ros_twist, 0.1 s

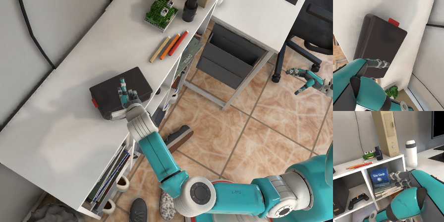R 371 -102 70, 3 92 -38, 100 0 8, 63, tips 10 -8 81, 14 69 82, 3 70 83, -8 70 80, -19 69 68. L 437 457 147, 99 6 13, -13 -1 99, 63, tips 10 7 81, 16 -70 82, 3 -79 78, -6 -26 43, -14 -25 39. Camera 72 533 917, 32 -21 -92, -26 -96 13

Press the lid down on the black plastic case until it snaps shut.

right_twist: {linear: {x: -0.001, y: 0.003, z: 0.000}, angular: {x: 0.00, y: 0.00, z: 0.00}}
right_gripper: {position: 0.063}
right_thumb: {thumb_x: 0.000, thumb_y: 0.000, thumb_z: 0.000}
right_index: {index_x: 0.000, index_y: 0.000, index_z: 0.000}
right_middle: {middle_x: 0.000, middle_y: 0.000, middle_z: 0.000}
right_ring: {ring_x: 0.000, ring_y: 0.000, ring_z: 0.000}
right_little: {little_x: 0.000, little_y: 0.000, little_z: 0.000}
left_twist: {linear: {x: -0.188, y: -0.026, z: 0.056}, angular: {x: 0.00, y: 0.00, z: 0.00}}
left_gripper: {position: 0.063}
left_thumb: {thumb_x: 0.000, thumb_y: 0.000, thumb_z: 0.000}
left_index: {index_x: 0.000, index_y: 0.000, index_z: 0.000}
left_middle: {middle_x: 0.000, middle_y: 0.000, middle_z: 0.000}
left_ring: {ring_x: 0.000, ring_y: 0.000, ring_z: 0.000}
left_little: {little_x: 0.000, little_y: 0.000, little_z: 0.000}
